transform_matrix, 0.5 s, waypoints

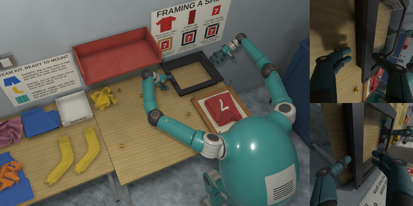R 706 -176 91, 3 76 -65, -6 65 75, 49, tips 0 -34 145, 12 33 147, -12 33 147. L 666 176 66, 1 -71 -70, -4 -70 71, 49, tips 0 34 146, 12 -33 147, -12 -32 147. Base. Camera -375 773 1491, 53 -25 -81, -41 -91 1
right matrix: -0.998 -0.055 0.027 0.706 -0.016 0.655 0.756 -0.176 -0.060 0.754 -0.654 0.091; gripper: 0.049; thumb: 0.000 -0.034 0.145; index: 0.012 0.033 0.147; middle: -0.012 0.033 0.147
left matrix: 0.999 -0.037 0.014 0.666 -0.016 -0.704 -0.710 0.176 0.036 0.709 -0.704 0.066; gripper: 0.049; thumb: 0.000 0.034 0.146; index: 0.012 -0.033 0.147; middle: -0.012 -0.032 0.147
base: 0.000 0.000 0.000

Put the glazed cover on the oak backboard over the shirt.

right matrix: -0.998 -0.056 0.027 0.707 -0.016 0.656 0.755 -0.172 -0.060 0.753 -0.656 0.069; thumb: 0.000 -0.033 0.145; middle: -0.012 0.032 0.147
left matrix: 0.999 -0.036 0.017 0.706 -0.013 -0.706 -0.708 0.173 0.038 0.707 -0.706 0.065; middle: -0.012 -0.033 0.147
